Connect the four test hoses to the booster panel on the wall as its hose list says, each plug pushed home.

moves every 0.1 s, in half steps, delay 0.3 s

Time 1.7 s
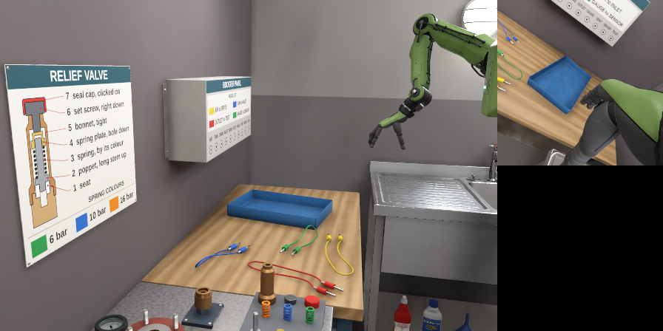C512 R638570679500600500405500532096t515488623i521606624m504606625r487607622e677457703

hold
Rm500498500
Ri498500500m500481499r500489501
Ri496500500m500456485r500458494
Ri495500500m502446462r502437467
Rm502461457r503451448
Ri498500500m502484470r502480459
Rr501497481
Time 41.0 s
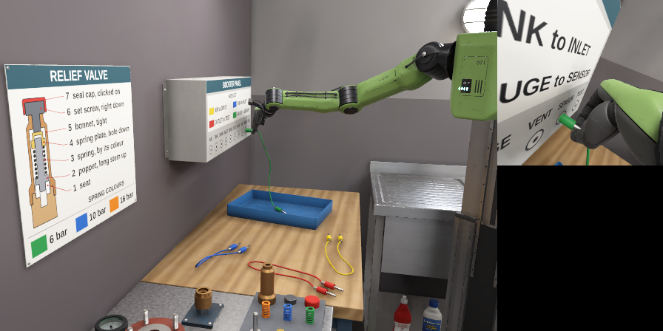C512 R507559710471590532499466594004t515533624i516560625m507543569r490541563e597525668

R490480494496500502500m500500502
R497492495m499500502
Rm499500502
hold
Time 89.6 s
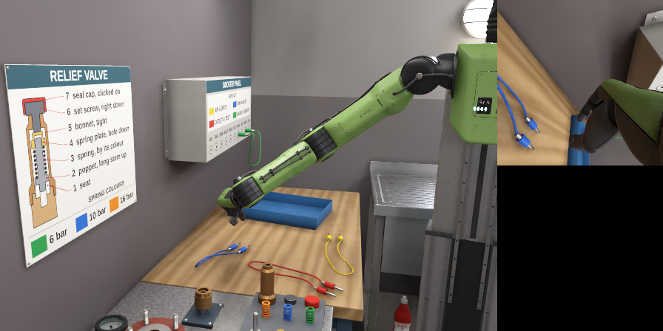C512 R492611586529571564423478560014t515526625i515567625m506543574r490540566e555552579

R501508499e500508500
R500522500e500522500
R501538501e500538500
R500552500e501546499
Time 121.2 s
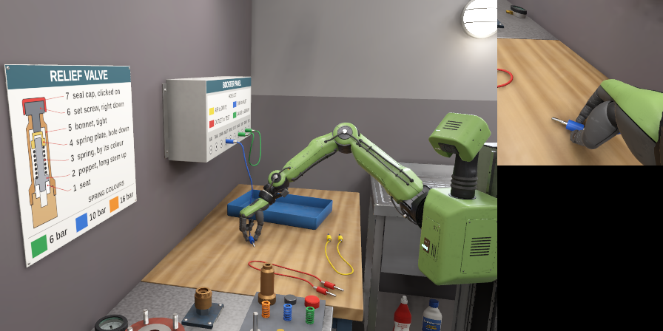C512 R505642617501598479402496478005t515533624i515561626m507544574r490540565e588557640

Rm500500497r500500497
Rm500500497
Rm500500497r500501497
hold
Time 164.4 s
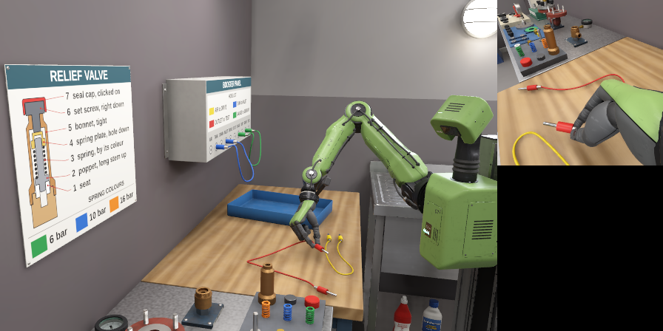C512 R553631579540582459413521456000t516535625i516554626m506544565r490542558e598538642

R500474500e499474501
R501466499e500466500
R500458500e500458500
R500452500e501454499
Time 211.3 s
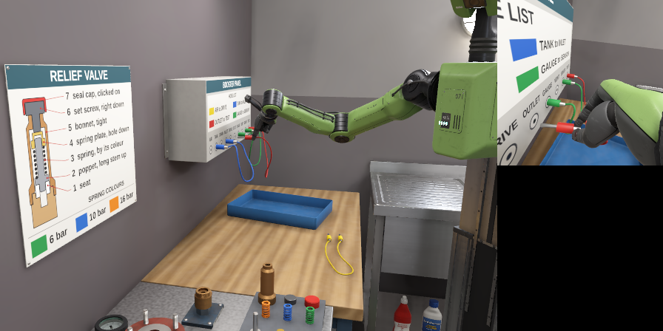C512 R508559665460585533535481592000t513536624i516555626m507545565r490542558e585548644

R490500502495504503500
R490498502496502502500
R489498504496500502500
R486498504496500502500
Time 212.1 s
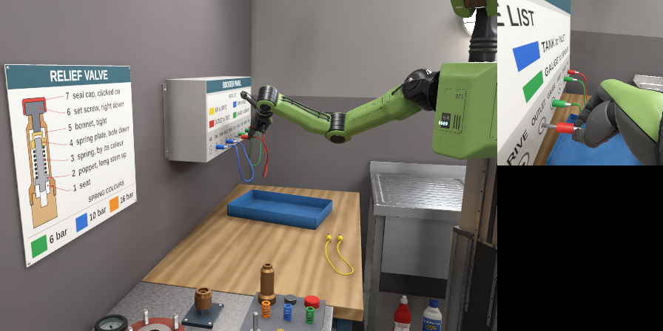C512 R504559667458586529541490590000t513536624i516555626m507545565r490542558e581548641

hold
hold
R497500500499500499500
R493500502
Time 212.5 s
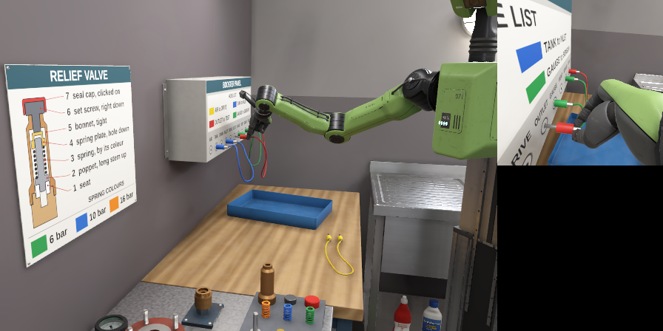C512 R503559667457586528541491591000t513535624i517554626m507545565r490542558e581548640

R492502501497498500500
R492500501
R490500502497500500500t502508498
R489502504497498500500t502509498i501491497m500500499r500500499
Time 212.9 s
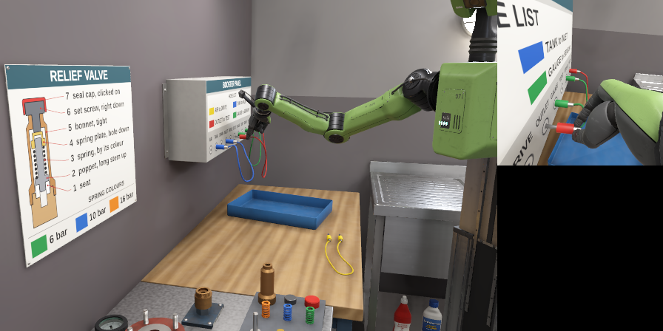C512 R502559667458587527541492591000t512535624i517554626m507545565r490542558e580548640

R487504502503492500500t503511497i501489496r500501499
R489502501510484498500i502487495m500500498r500501498
R489502501514480496500t504512496i502485494
R487504502514478493500t505513496i503484494
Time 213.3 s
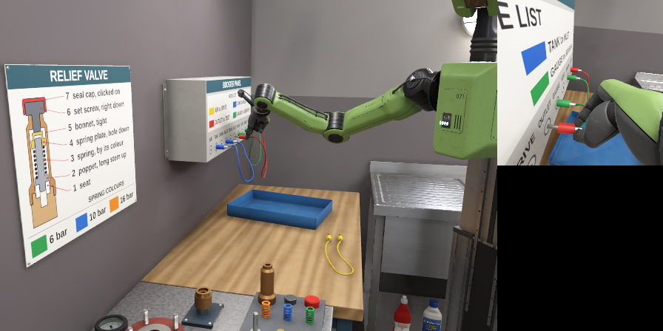C512 R502559667458587525540493591000t511537624i517555626m507545564r490542557e579548639

R486504501514478493500
R486504501514478493500
R483504501514478493500
R482506503514478493500
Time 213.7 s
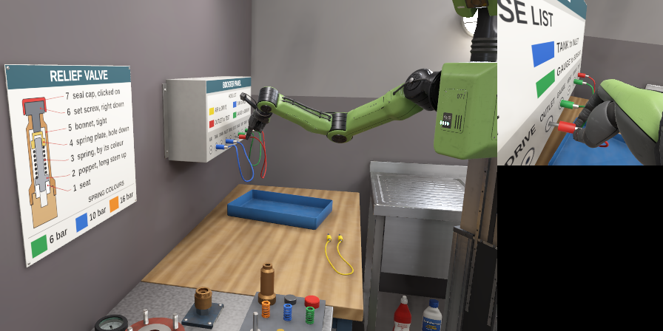C512 R501559668458586527528484595000t512537624i516555626m507545563r490543556e582548641

R480504501514478493500t503511497i502487496
R485506502514480491500t502508498i501491497m500500502r500499501
R485506502514478491500m500499503r500499503
R483506501514480491500t502510497i502490497
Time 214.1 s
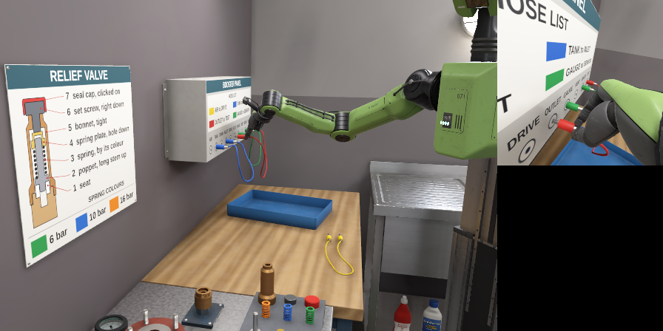C512 R500559668458586530514473595000t514536624i517554626m507545563r490543556e585548644

R483506501508486494500t501512496i502489496
Rt501513496i502488496
Rt501515495i503487495r500500499
Rt501516495i503486495m500501499
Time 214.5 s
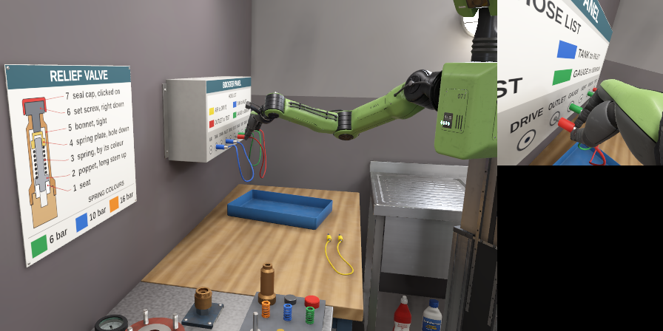C512 R500559668460586533500464593000t515534625i516554626m507544566r490542559e588547647

Rt501517494i503485494m500501498r500501498
hold
R480508501t501520493i502483493
R477510501496498502500t501521493i503482492m500499501r500499501
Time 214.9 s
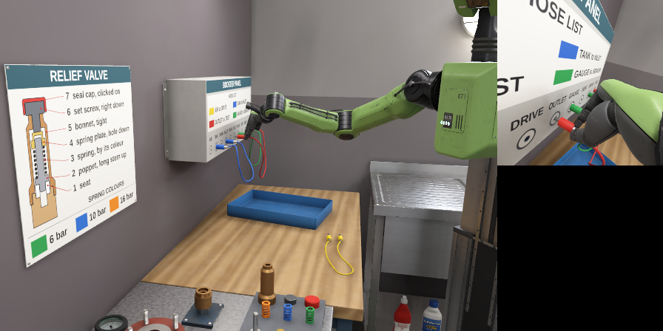C512 R500558668460586533499464593000t516534625i517553626m507545565r490542558e588547647

R475510502t501522492i503481492
R470510503496496502500t502523491i504480491
R466510505496496502500t502524491i504479491r500500501
R463510505496496502500t502525491i504478490
R461512505496496502500
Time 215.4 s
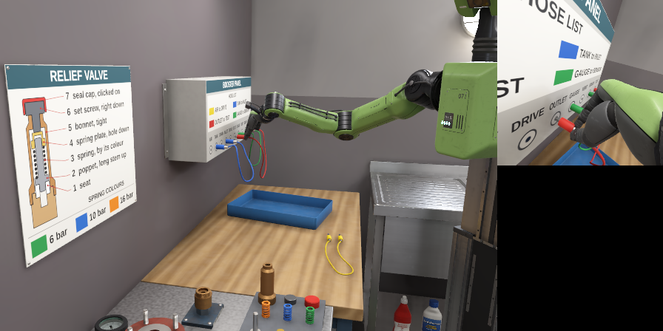C512 R500559668460586531500465594000t516534625i516553626m507544565r490542558e588547646

R465520506494498500500t501518493i503483492
Rt505517494i503484493
R479524508t507511497i502489496m499500501
Rt508506499i501494498m499500502r500499501
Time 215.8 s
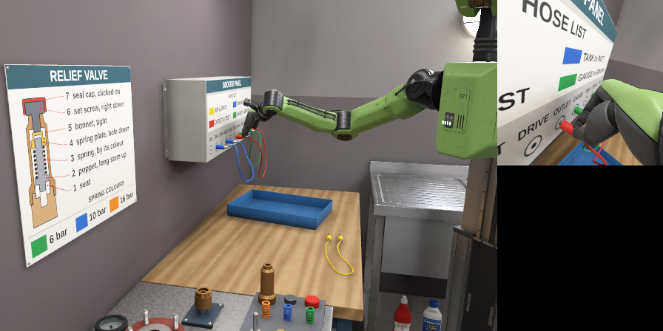C512 R497557668458586529499468595000t512539624i517549625m507544565r490542558e586547645

Rt508505499m500500503r500499502
Rm500500503r500499503
R489518506t508503500i500497498m500500503
R497506500504500498500t508496501i499505500m500500504r500500503
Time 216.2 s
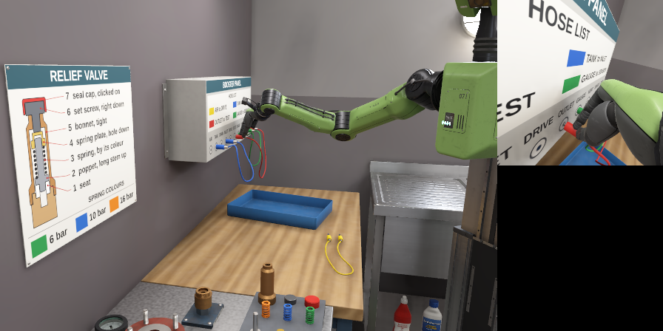C512 R496557667458586528499469595000t508540623i518550625m506544566r490542559e585547644

R500500500505500497500t508489501i498514500m500500505r500499504
R500500500t507487501i498515500r500499504
Rt503490501i499512500
Ri499505500
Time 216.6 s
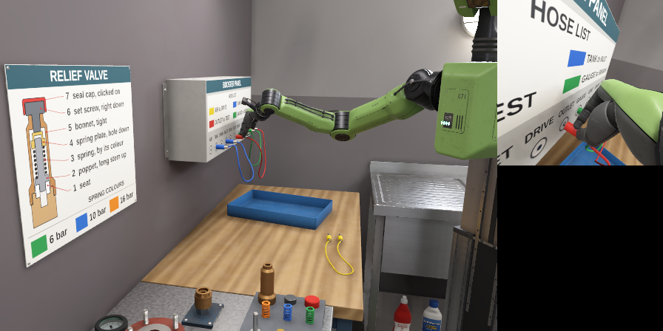C512 R496557667458586529499468595000t508540623i517552625m506544570r490541562e585547644

R498488496499500501500t500499500
R490480496496500502500
R487480497
R494490498497500500500
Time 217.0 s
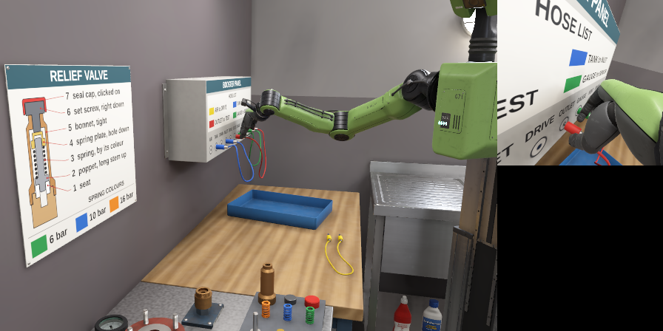C512 R496557667459586530498467594014t515526624i515567625m506544574r490540566e585547645

hold
hold
hold
hold
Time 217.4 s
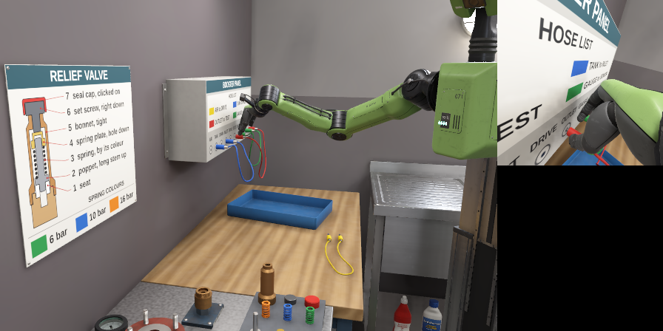C512 R494554667459587527498469595013t515527624i515567625m506544574r490540566e583546644

R511500494506498500500
R522502490508498499500t500508498i501493498m500500499r500500499
R527514494508500497500t500501500i500499500m500500501r500501500
R520526502505502497500t501509498i502491498m500500499r500500499
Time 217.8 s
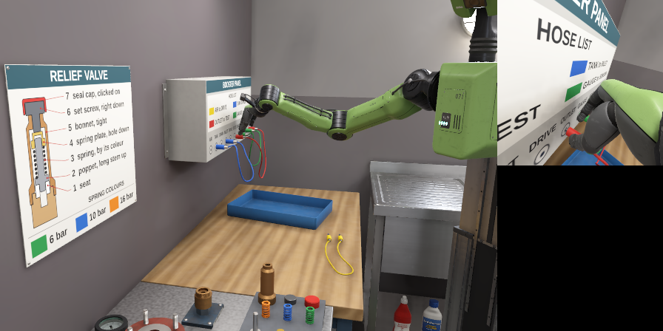C512 R494554667459587527499469595013t515527624i515567625m506544574r490540566e583546644

R509530508t502518494i503483494m500500497r500500497
R501524508t500497501i500503501m500500501r500500501
Ri498510503m500500502
R499508501t498487503i497514504r500500502
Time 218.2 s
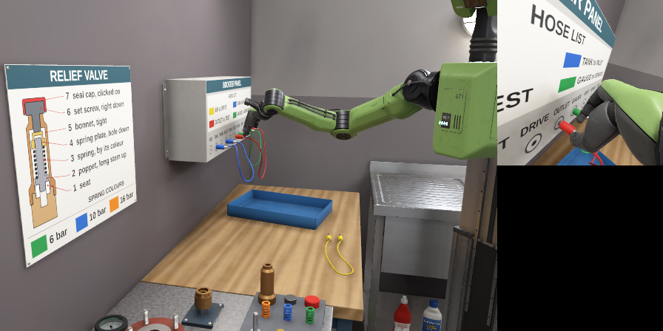C512 R499556666460586532498464593007t515531623i516563624m506544574r490540566e587546647

Rt499495501i499505501
Ri500501500
Rt500506500i500495500
R501498499501498501500i500495500
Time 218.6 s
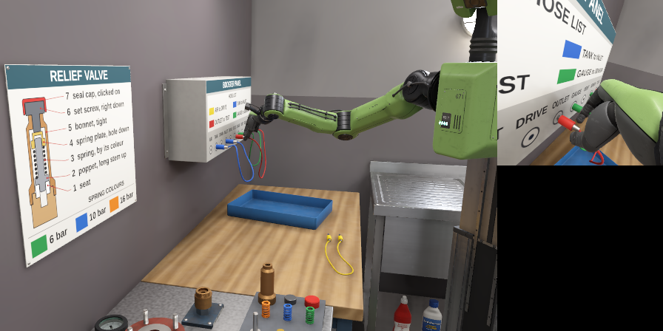C512 R499559667460586533498464593010t515529624i515565625m506544574r490540566e588547647

R500500500503498500500i500495500
Rt500504500i501494500
R500500500i501495500
Rt500503500i501494500
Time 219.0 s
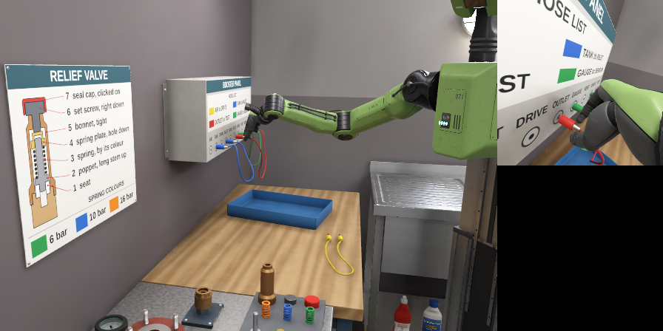C512 R499559667460585533498463593006t515532624i515563626m506544574r490540566e589547647

Rt501506499i501493498m500500499
Rt501514495i502485494m500500497r500500497
Rt502519493i504480492
Rt501515495i502485495m500500497r500500497
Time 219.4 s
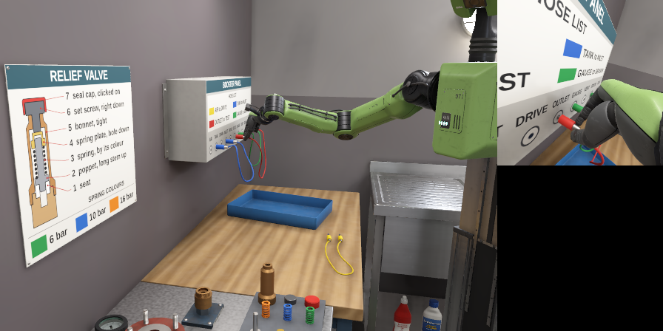C512 R499559667460585533497463593002t515534625i516559626m506544574r490540566e589546647

Rt501518494i501483493m500500497r500500497
R490502499497500500500t499521492i499480491m500500497
R487504499t500519493i502482492m500500497r500500497
R484502500496498502500t501521492i501480491m500500497r500501497
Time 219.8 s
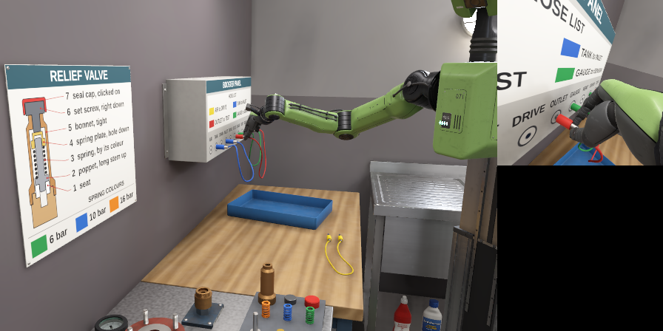C512 R500559668460585533498463593000t518536624i520555626m506544571r490540563e589546648

R480506501496498502500t502524490i503477489m500500497
R479506500496498502500t503527488i504475487m500500497r500501497
R476508500496498502500t503530486i504472485m500500497r500501498
R473508500496498502500t504531485i506471484
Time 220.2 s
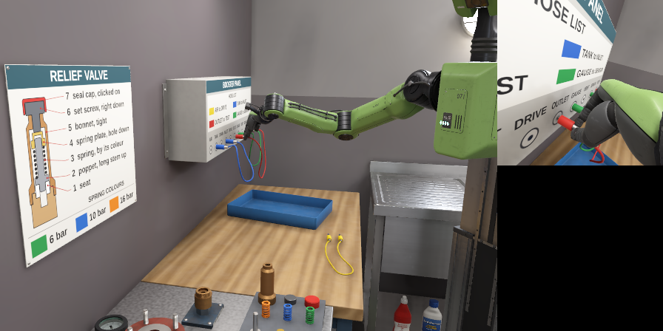C512 R499559668460586532498464593000t515536624i517555625m506544567r490541559e588547647

R473506500496498502500t504531486m500501498r500501499
R472508502494498500500r500501499
R469510502
hold
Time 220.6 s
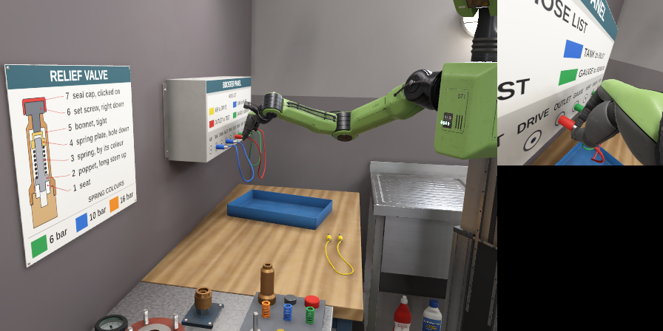C512 R498559668459586529499467594000t515536624i516554625m507544564r490542557e587548645

R470510500499496501500
hold
hold
R486506498507496501500t504528488i505475487m500500501r500500501
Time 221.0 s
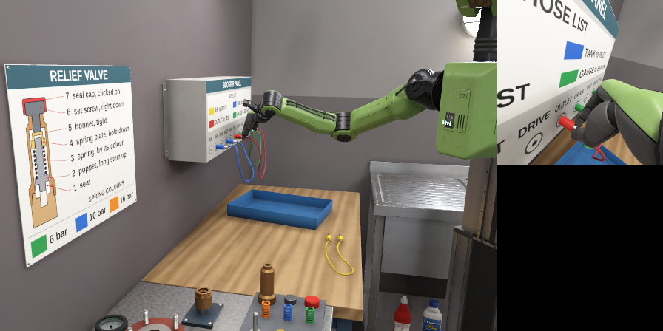C512 R497559668459587527499470595000t515536624i516554625m507545563r490543556e585548644

R499500499511496499500t502514495i502489495m500498503r500498504
R499500499510496498500t500496499i499506499m500499506r500498508
R499500499t500490500i499512500m500499506r500500507
Rt500488500i499513500r500499506
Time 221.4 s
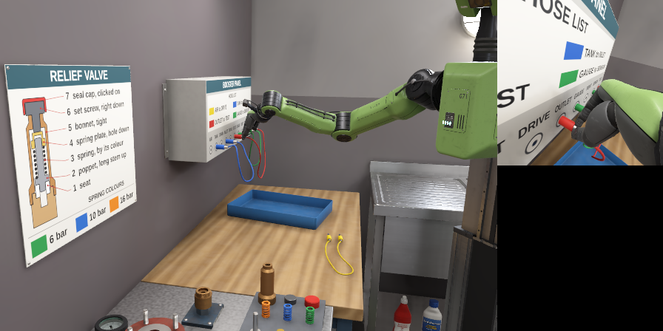C512 R497559668459587528499469595000t515537624i516554625m507545563r490543556e586548644

R497496500500500500500t500492501i499511501m500500502
R490488496496500502500t500498500i500503500m500500502
R485478492493500502500i500499500m500500502
R488480492493500502500t500501500i500497500m500500502
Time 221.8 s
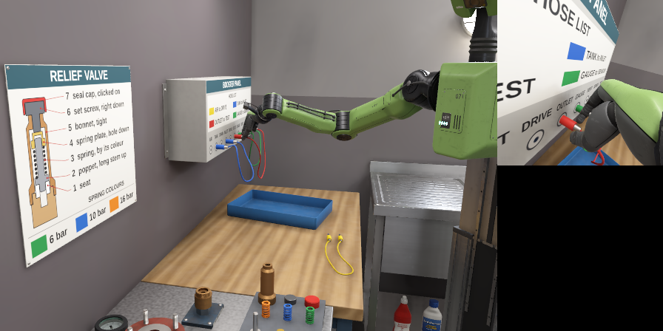C512 R497559667459586531497464593011t515529624i515565625m507544570r490541564e587547646

R494490495m500500502
Rm499500502
R500500497
R501496499m500500501
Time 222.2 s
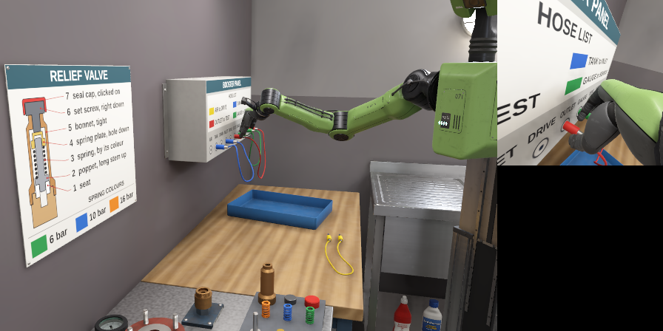C512 R495556666459586528498468595014t515526624i515568625m507544572r490540566e585547644

R507470495503500500500
R515442492507500498500
R533438487514498491500
R550456486519496482500
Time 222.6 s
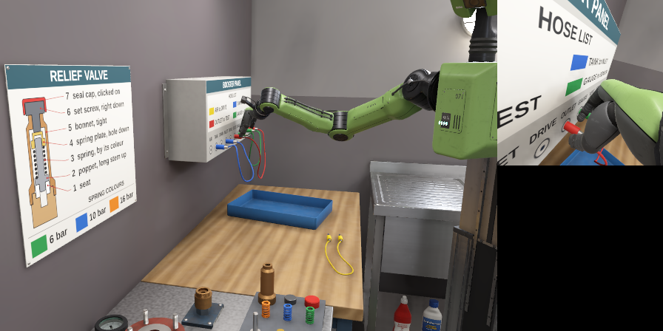C512 R495555666458587528498468595014t515527624i515567625m506543574r490540566e584547644

R554494487521496473500
R552530490521494470500
R548556491519492469500
R549564493519492469500
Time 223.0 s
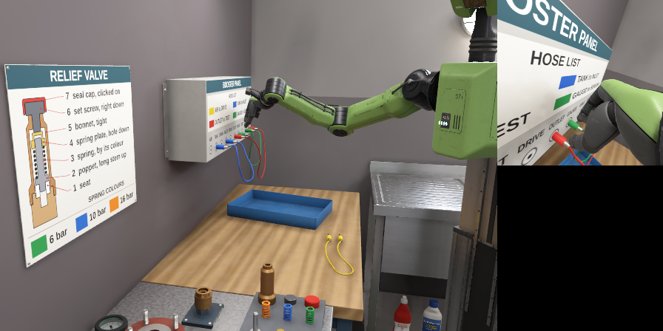C512 R501545664463586535494460592014t515527624i515567625m507543574r490540566e585542647

R551570494518492468500
R552572495516490466500
R556574497516490466500
R558576498515490468500
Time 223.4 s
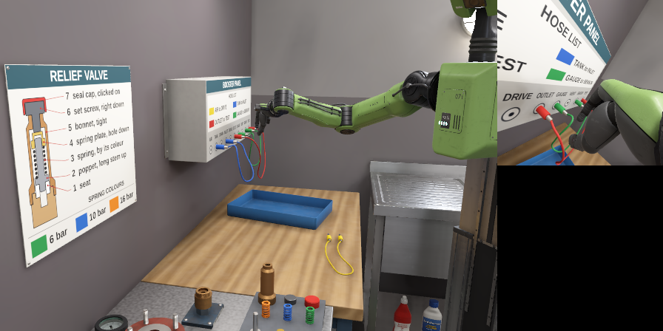C512 R512554663480586546480450584014t515527624i515567625m507543574r490540566e592542652

R562576499514490467500
R565574499512490465500
R569572500512488465500
R574570501511488467500
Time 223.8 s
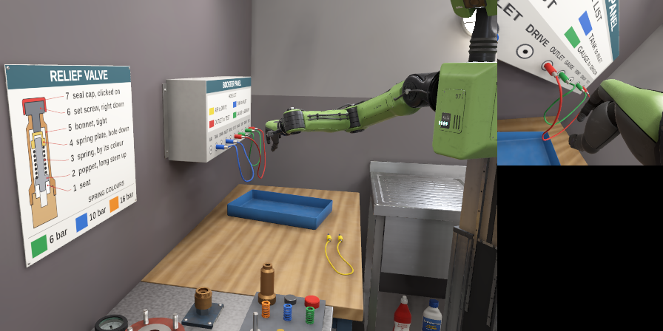C512 R524569663496583556462447576014t515527624i515567625m507543574r490540566e600541656

R581566502509490465500
R584562502508490464500
R581556502506490466500
R575548502505492470500
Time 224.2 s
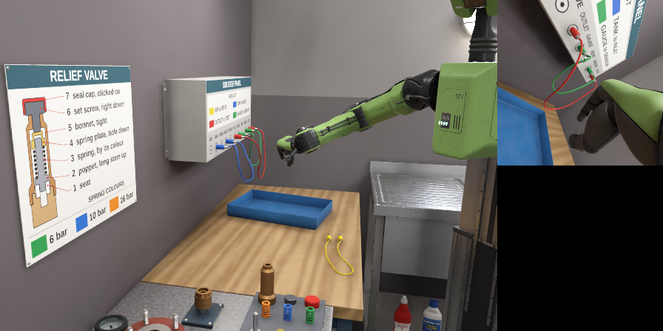C512 R539584663510577563444452567014t515527624i515567625m507543574r490540566e607540659

R565538502503494476500
R552530501502496480500
R528516501501498487500
hold
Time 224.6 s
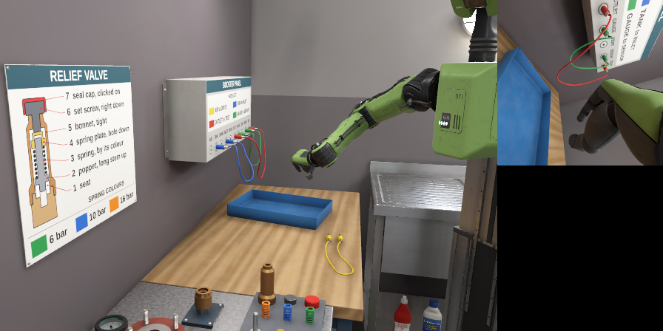C512 R557595664523569568429464560014t515527624i515567625m507543574r490540566e613538661

hold
R499500499
hold
hold
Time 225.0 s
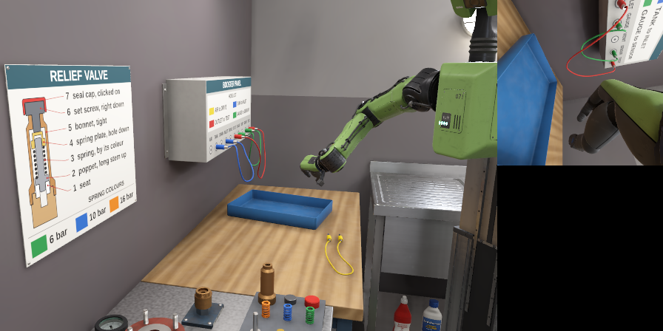C512 R564599665528566570424470558014t515527624i515567625m507543574r490540566e615537662

B496500500
B485500499
B468500497
B454500495
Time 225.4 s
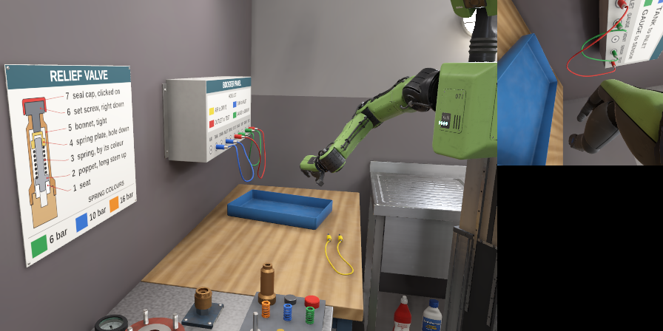C512 R564599665528566570425470559014t515527624i515567625m507543574r490540566e616537662

B445500493
B443501493
B446500494
B457500496
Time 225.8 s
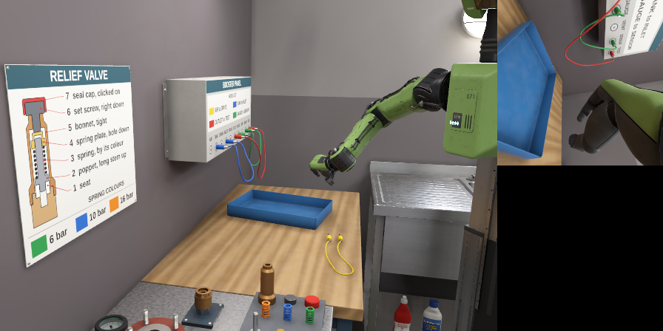C512 R577599670529566569425470559014t515527624i515567625m507543574r490540566e627537666

B472500498
B488500499
B498500508
B502500522
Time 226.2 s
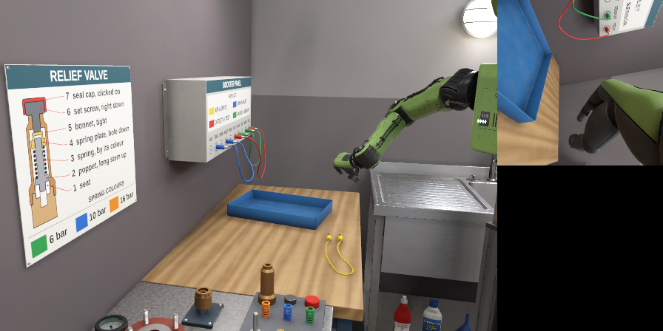C512 R600599678529567569426470560014t515527624i515567625m507543574r490540566e649537674

B501500538
R500498497 B500500552
B500500563
R500498497 B500500571
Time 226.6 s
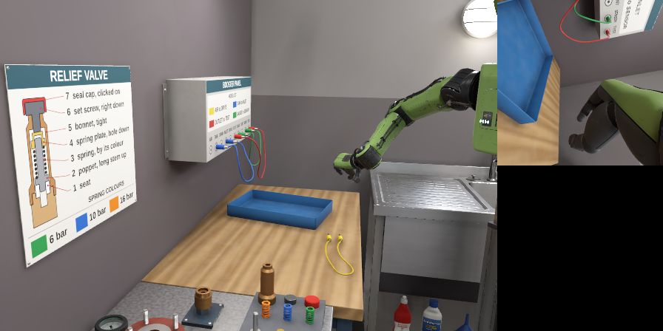C512 R596599675527566570424470558014t515527624i515567625m507543574r490540566e650537674

B500500576
B500500578
B500500576
B500500572
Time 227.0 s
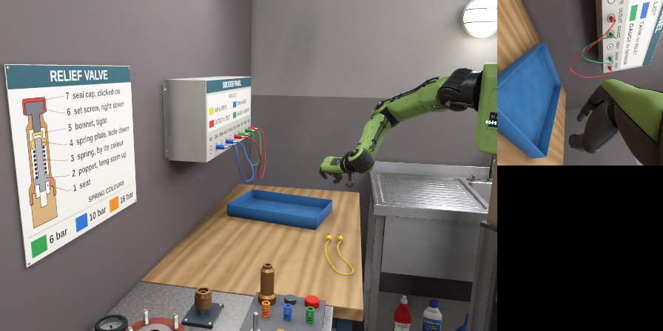C512 R577599655514566573415470543014t515527624i515567625m507543574r490540566e631538664

B500500565
B500500555
B500500542
R501500501 B500500527
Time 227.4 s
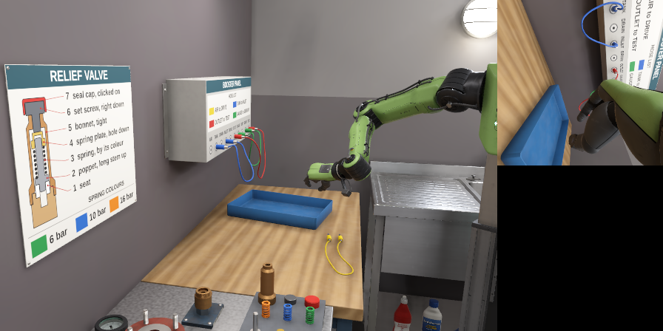C512 R559599627498566575408470524014t515527624i515567625m507543574r490540566e610538647

R503500503 B500500512
R502500504
hold
hold
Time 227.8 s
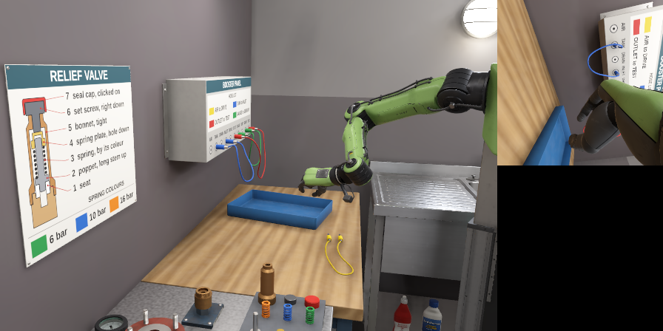C512 R553599612490566574405470513014t515527624i515567625m507543574r490540566e599538636

hold
R501500499
hold
hold
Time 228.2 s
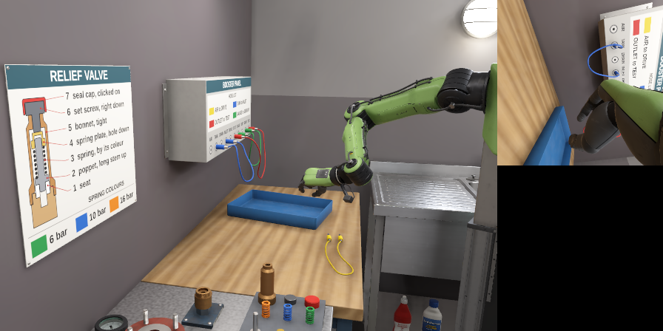C512 R553599612489566574406470513014t515527624i515567625m507543574r490540566e599537635

hold
R500502500
R500514500e500514500
R500530500e500532500
R501546499e501546501
R500556497e504552501
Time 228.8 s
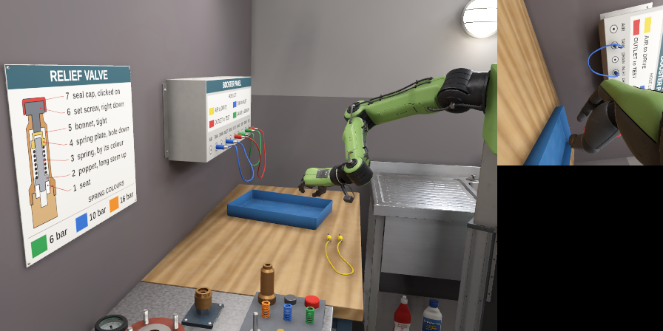C512 R553599612490566574405470513014t515527624i515567625m507543574r490540566e599537635

R500558497e504552501
R500554497e503550500
R501550499e500548500
R501546499e500546500
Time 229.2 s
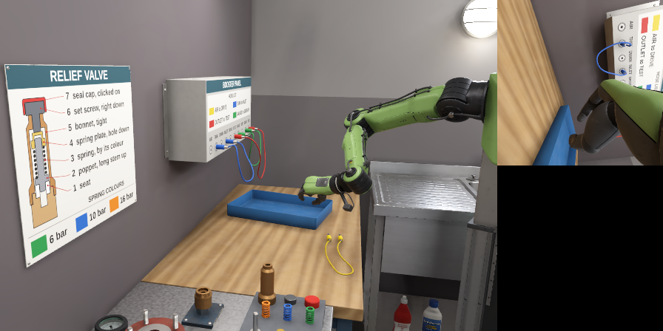C512 R553608612490567574405471513014t515527624i515567625m507543574r490540566e599545636

R500540497e497544500
R500526497e496532499
hold
hold
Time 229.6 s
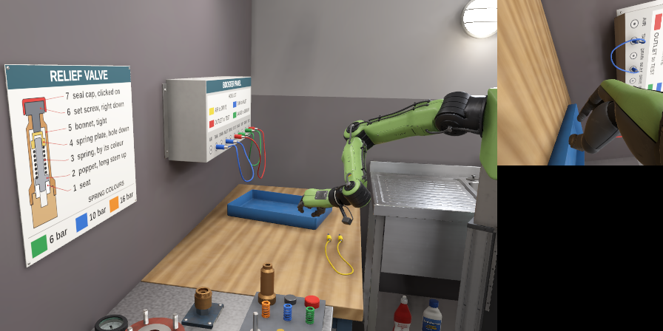C512 R553618612490567574405471514014t515527624i515567625m507543574r490540566e599556636

hold
hold
hold
R526518510501500493500
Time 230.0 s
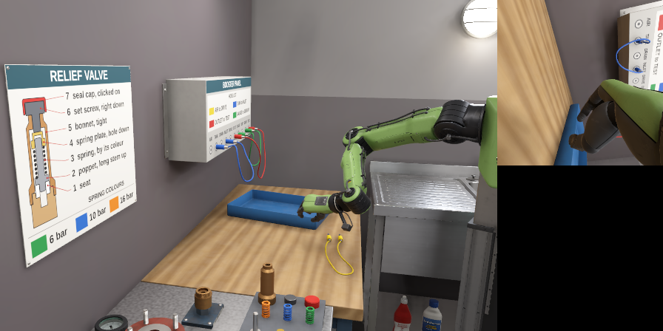C512 R553621612489566574406470513014t515527624i515567625m507543574r490540566e599560635

R554536521502498486500
R574548528502498480500
R577550531500498479500
R568544528499500480500
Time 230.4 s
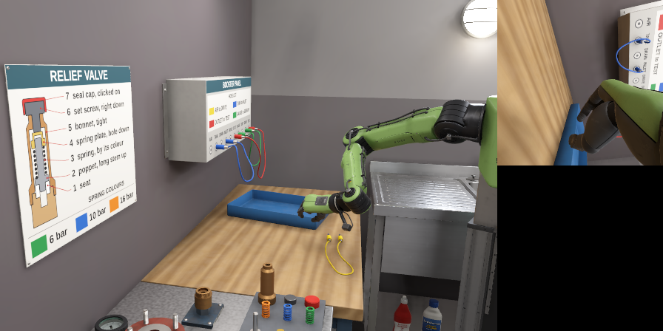C512 R554622613491566574405472513014t515527624i515567625m507543574r490540566e600560636

R554536524499500483500
R531522514
hold
R501502499
